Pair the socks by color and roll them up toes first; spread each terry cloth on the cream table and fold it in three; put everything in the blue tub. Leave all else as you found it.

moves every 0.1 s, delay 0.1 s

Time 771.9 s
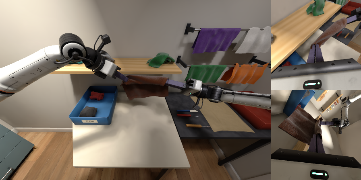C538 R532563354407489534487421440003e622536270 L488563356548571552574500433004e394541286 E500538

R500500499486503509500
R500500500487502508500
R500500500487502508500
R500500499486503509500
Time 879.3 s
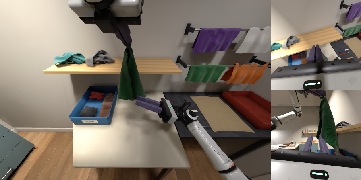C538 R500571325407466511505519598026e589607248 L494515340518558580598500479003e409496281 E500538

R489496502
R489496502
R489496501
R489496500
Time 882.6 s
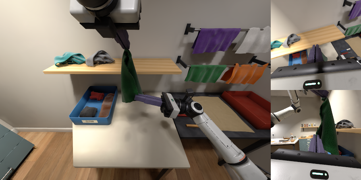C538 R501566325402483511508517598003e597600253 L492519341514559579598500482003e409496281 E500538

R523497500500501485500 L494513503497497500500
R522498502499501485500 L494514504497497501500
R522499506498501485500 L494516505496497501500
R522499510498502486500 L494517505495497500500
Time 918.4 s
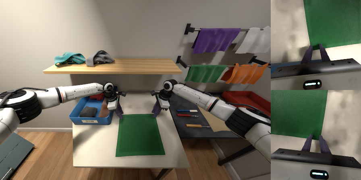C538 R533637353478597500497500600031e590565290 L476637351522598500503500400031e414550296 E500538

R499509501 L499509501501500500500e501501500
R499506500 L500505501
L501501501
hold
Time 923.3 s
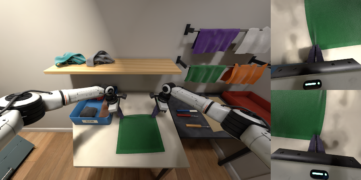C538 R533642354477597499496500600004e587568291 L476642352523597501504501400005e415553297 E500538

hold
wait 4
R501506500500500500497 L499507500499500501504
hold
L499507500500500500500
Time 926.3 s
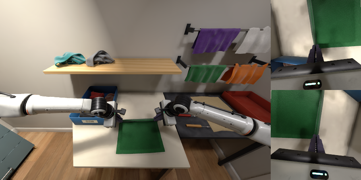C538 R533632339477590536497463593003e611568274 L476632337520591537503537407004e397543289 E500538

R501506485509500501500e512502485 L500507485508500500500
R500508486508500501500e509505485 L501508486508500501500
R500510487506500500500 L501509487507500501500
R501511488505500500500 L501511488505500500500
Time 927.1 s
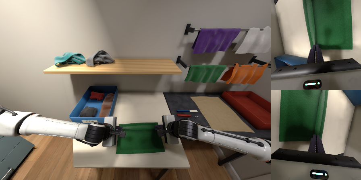C538 R534639329476583550497447585003e618573263 L477638327520583552503552415004e394553285 E500538

hold
hold
hold
R500500500500500500528 L500500500500500500527
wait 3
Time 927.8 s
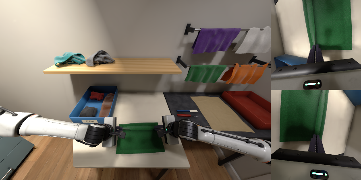C538 R534639329476583550497447585003e617573263 L477639327520583552503553415006e394554285 E500538

hold
hold
hold
hold
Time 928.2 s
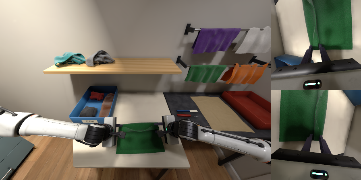C538 R534638329476583551497447585031e618573263 L477639327520583552503553415031e394554285 E500538

hold
hold
R501502500
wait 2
R501498498 L500498498
R501495495 L500495496e499494501
R500494490499499500500 L500494490499500500500
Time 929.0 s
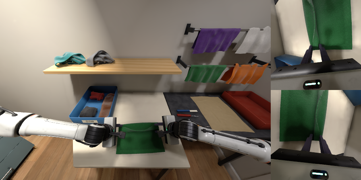C538 R534638328476583550497447585031e618573262 L477638326520583552503553415031e394554285 E500538

R500495485497499500500 L501495485497500500500
R500496481494500499500 L501496481494500500500
R501496480492500499500 L501495481492500500500
R501493481490500500500 L501493481490500500500
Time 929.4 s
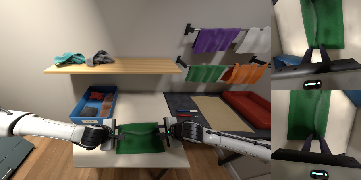C538 R534636322476585546496452587031e619572262 L477636320520585548503548413031e393551285 E500538

R501491481488500500500 L500492481488500499500
R500493481487500499500 L500494481487500499500
R500497481487500499500 L501497481487500500500
R500500480486500499500 L501499480486500500500e503489503
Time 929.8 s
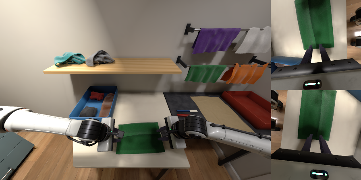C538 R534633313476592531496467594031e620569263 L477633312521592533504533406031e392547284 E500538

R501502480485500499500 L501501480485500499500
R501502481485500500500 L501503481486500499500
R502503484487501500500 L501504482487500500500
R503506488490500500500 L502506486489500500500
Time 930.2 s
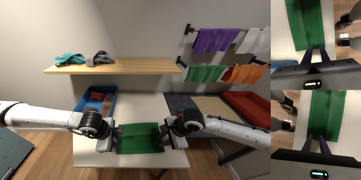C538 R535634305477597510496489599031e618568266 L477634303522597513504512401031e392544285 E500538

R503508492493500500500 L502507492493500499500
L502505496496500499500
R501502499499500499500 L501502499499500500500
L500500500
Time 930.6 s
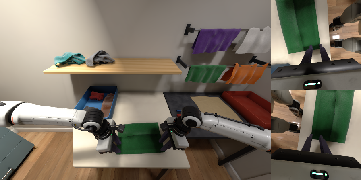C538 R536636301477597500497499600031e618569266 L478636299523597501504500400031e393545286 E500538

R500500500500500500500
hold
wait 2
R500499501
hold
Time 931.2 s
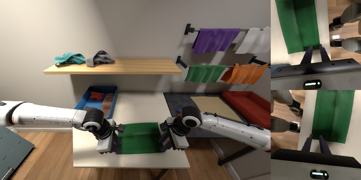C538 R536636301478597499496500600031e617569266 L478636299522597501504500400031e393545286 E500538

hold
hold
R500506500e500499501 L500505500
R499511499 L501510499
R500512499 L501513499
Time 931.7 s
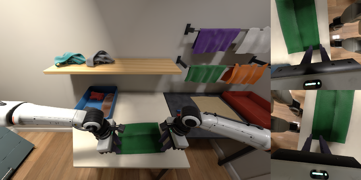C538 R536637301478597499496500600031e617569267 L478637299522597501504500400031e393546286 E500538

R500511499 L501512500
R500507500
L500502500
hold
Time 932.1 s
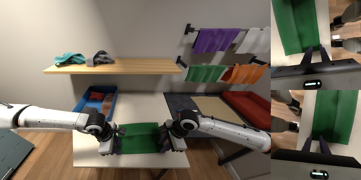C538 R536641301478598499496500600031e617570266 L479641299522597501504500400031e394548286 E500538

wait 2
R500502500 L500502500
R500503500 L500504500
R500504500 L500504500
R500504500 L500504500
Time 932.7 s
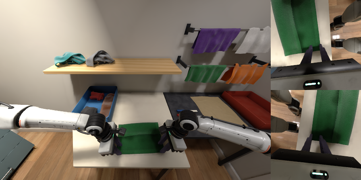C538 R536642301478597499496500600031e617570266 L479642299522597501504500400031e394549286 E500538

R500505500 L500505500
hold
hold
R500504500499500500497 L500504499499501500497
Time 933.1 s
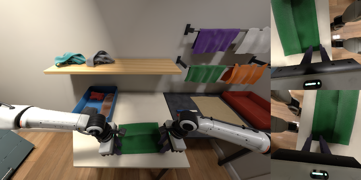C538 R536642301478597500496499600031e617571266 L479642299522597501504501400031e395549287 E500538

hold
hold
R500503500500500500496 L500504500499500500496
R500504499500500500497
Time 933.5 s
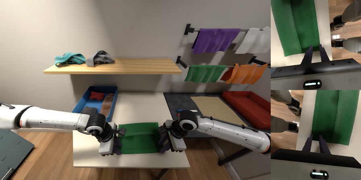C538 R536642301478597499496500600027e617571267 L479642299522597501503500400027e395549287 E500538

R500504499 L499504500500500500497
R500504499499500500497
L499503499499500500497
R500504500499500500497
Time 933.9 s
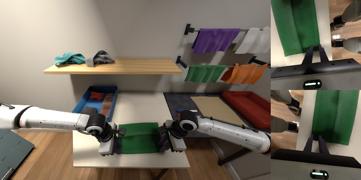C538 R535642301478597500496500600023e617571266 L479642299523597501503501400022e395549286 E500538

L499504500500500500497
R501504499500501500497
L499504499499499500497
R501504499499500500497
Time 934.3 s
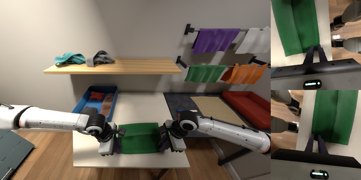C538 R535642301477597500497499600017e617571266 L479642299523597501503501400017e394549286 E500538

L499504500499500501497
R501505499499500500497
L499504500500500500497
R501505499500500500497
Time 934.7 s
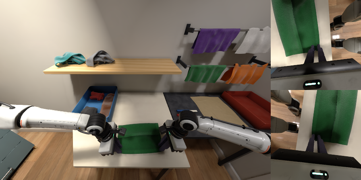C538 R535642301477597500497500600013e617571266 L479642299522597501503500400012e395549287 E500538

L499504499499500500497
R501504499499500499497
L499504499499500501497
R501505500
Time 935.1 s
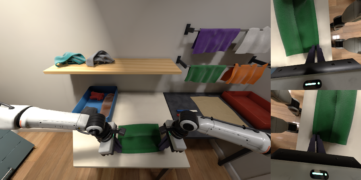C538 R535642301477597500497500600006e617571266 L479642299523597501503500400005e394549286 E500538

hold
hold
R501504500
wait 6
R501505500500500500497 L499504499500500500497
hold
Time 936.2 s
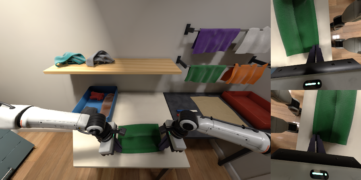C538 R535642301477597499497500600006e617571266 L479642299522597501503500400005e395549287 E500538

hold
R501505500499500499504 L499504500499500500504
R501505499499500499504
L499504500499500501504
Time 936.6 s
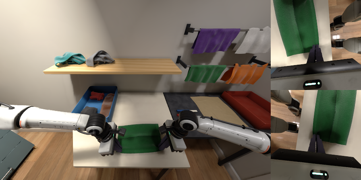C538 R535642301477597499496500600004e617571266 L479642299523597501503500400003e394549286 E500538

hold
hold
L499504500500500500500
hold
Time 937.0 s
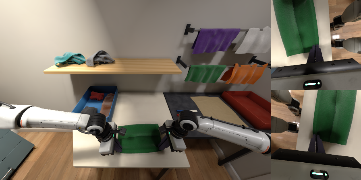C538 R535642301477597500496500600004e617571266 L479642299522597501503500400004e395549287 E500538

hold
hold
R501500500498500500500 L499500500498499500500
R501495501497500500500 L499495501497499500500
R501489503495500499500 L499489504495499500500
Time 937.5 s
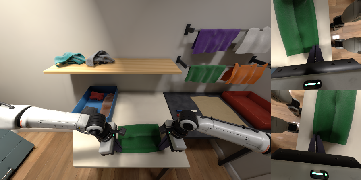C538 R535642301477597499496501600004e617570266 L479642299523597500504499400004e394549286 E500538

R500484505493499499500 L499484505493499500500
R500483509491499499500 L499483508491499500500
R500485511489500499500 L499484510489500500500
R500487513488500499500 L499487512489500500500
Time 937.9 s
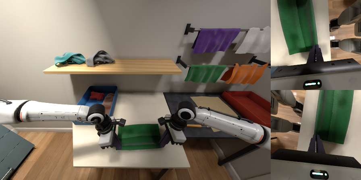C538 R535636303478597489496511599004e614569271 L478636301523597491505489401004e395546287 E500538

R500490514489500499500 L500490513489500500500
R499492515489500499500 L499493514489500500500
R499494516489500500500 L499494515489500499500
R500496517489500500500 L499496516489500499500
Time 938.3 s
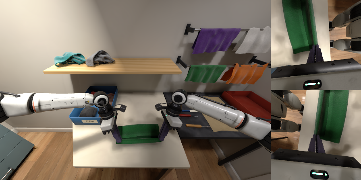C538 R535631309479594472496528596004e606568279 L478631307523594474505472404003e399546290 E500538

R500498518490500499500 L499498517489500500500
R499501518490500499500 L499501516490500500500
R499504517490500499500 L499504516490500500500
R500506517491500499500 L499506516491500500500
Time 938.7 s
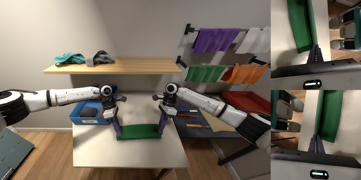C538 R535630317479587456496544590004e595567287 L478630314525588458504456410003e407550294 E500538

R500508516492500499500 L499508516491500500500
R500510515493500499500 L499510515493500500500
R500512514495500499500 L499512513495500500500
R500511511497500499500 L498511510497500500500
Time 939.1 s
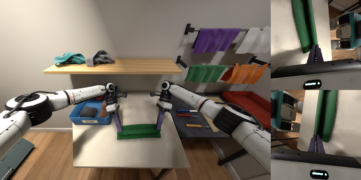C538 R534633324480581444496556583004e579566294 L478633320525581447504444417003e421555297 E500538

R501509508498500499500 L499508506498500500500
L500504503
L500502501
hold
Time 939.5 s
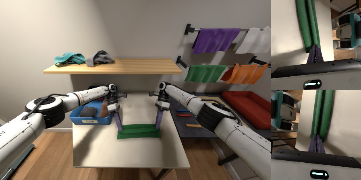C538 R534637327480578441496559581004e567565296 L478636323525579444504441419003e428559298 E500538

hold
R500500500499500500525 L499500501500500501526
hold
hold
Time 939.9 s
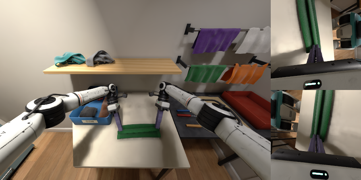C538 R534637327480578441496559581004e566565296 L477636324525579444504441419003e429559298 E500538

hold
hold
hold
hold
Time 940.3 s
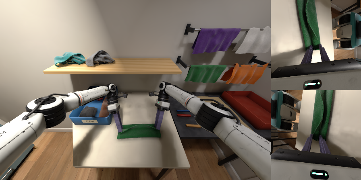C538 R535637327480578441496559580029e566565297 L477636324525579444504441419029e429559298 E500538

hold
hold
R500498503503501500500 L501498502501500499500
R499495507505501500500 L501495506504500499500
R500494514509500500500 L500494514509500500500
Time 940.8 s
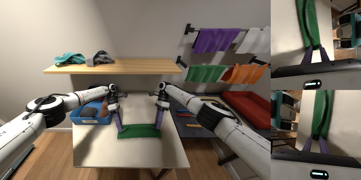C538 R534636328480579443497558581029e568565296 L478636324525579444504442419029e429559298 E500538

R499495520513500501500 L499495519513500501500
R499494518515500501500 L499494519515500501500
R499491514515500501500e532495494 L499491515515500501500
R500488512515500501500 L499488512515500500500
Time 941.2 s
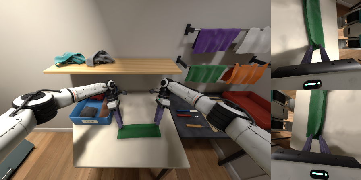C538 R534634335480588458496543590029e577564295 L477634331524588459504457410029e422553298 E500538

R500487509515500501500 L499487509515500500500
R499486505514500501500 L499486505513500501500e477480493
R499485501512500501500 L500485501512500501500
R500484496511500501500 L501484496511500500500
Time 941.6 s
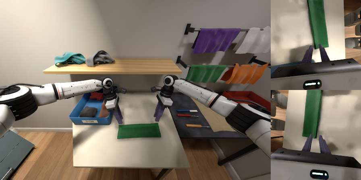C538 R534628339479595479496521598029e591561291 L477628335523595480504478403029e411545296 E500538

R500485491510500501500 L500484491510500500500
R500487489508500500500 L500486490508500500500
R500490491505500500500 L501490492506500500500
R500495495502500500500 L500496495
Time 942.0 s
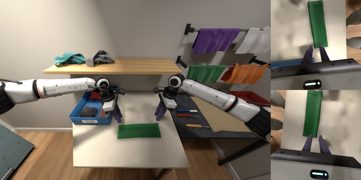C538 R534621336478597494496505600029e601560286 L477621332523597495504494400029e403539292 E500538

L500499498
hold
L500500500500500500500
hold
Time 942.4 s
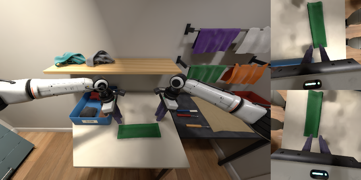C538 R534620335478598496496503600029e603560285 L477620331523597498505496400029e401538291 E500538

hold
hold
Re499508498
Re495518497
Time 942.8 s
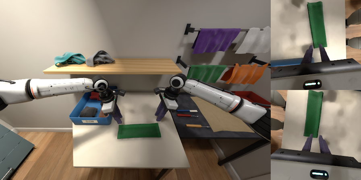C538 R534620335478598496496503600029e603560285 L477620331523597498505497400029e401538291 E500538

Re492523496
Re491523495
Re490523495
Re487523496
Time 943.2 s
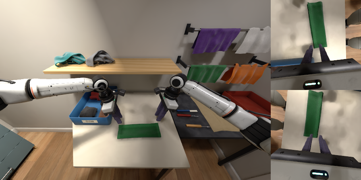C538 R534620335478597496496503600029e599569284 L477620331523597498505497400029e401538291 E500538

Re486522495
R503499499502499501500e494517493 L500500500500500500525
R509498498504499503500e509510488 L500500499
R517496497507500505500 L502499497501500499500
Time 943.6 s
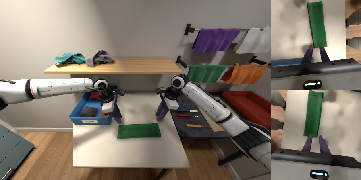C538 R535619334476597498495501600029e595577281 L477620331523597498505497400029e401537291 E500538

R524494496511500507500 L503497496501500498500
R526492494512499508500 L504497496501500498500
R526492494512499508500 L506498496501500498500
R524493495512499509500 L507499496501500497500
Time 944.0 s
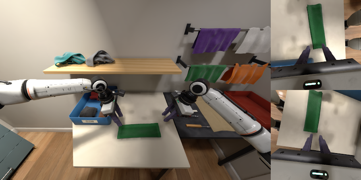C538 R545616332466593513496484599029e608580269 L479619329525597499505498400054e400537290 E500538

R521493494512499509500e527501457 L508499497
R519492493512500509500e524499455 L509499498501500498500
R518493493512500509500 L509500497501500498500
R516493493513499508500 L509500497501500497500
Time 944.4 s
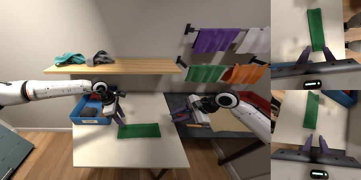C538 R555613330454584530499465594029e621579250 L482619328529596501505499400054e399538290 E500538

R513492492513499508500 L511500498501500497500
R510492492512499509500 L513500498500500496500
R508493492512499509500 L516501498500500495500
R507493491512499509500 L519502499500500495500
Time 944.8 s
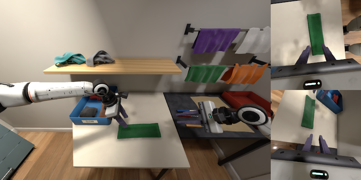C538 R560610326444569545503447585029e629574231 L487619327534594501504500400054e400539291 E500538

R508493490512500508500 L521502498500500495500
R508494490512500508500 L524503499501500494500e507503504
R507494490512500509500 L525504499501500494500e510504505
R506493490513500509500 L526504499500499495500
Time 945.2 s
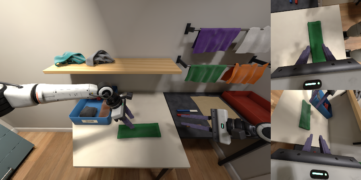C538 R564606322436552556510433574029e627576214 L497619326542591502504500400054e403541292 E500538

R505493489513499508500 L527504499500499495500
R504494488512499508500 L527506499501500494500
R503492489512499508500 L527506500501500494500
R503492488512500508500 L527507500500500495500
